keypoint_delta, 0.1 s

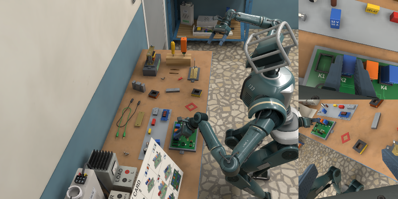R 319 1055 1663, -55 61 -57, -47 34 82, 110. L 19 1305 1114, -65 75 14, 21 0 98, 20. Base. Camera 1357, -7 67 74, 99 11 0

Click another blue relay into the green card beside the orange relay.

R498500500501501500501501500 L496514501499503479507503517 B500500500
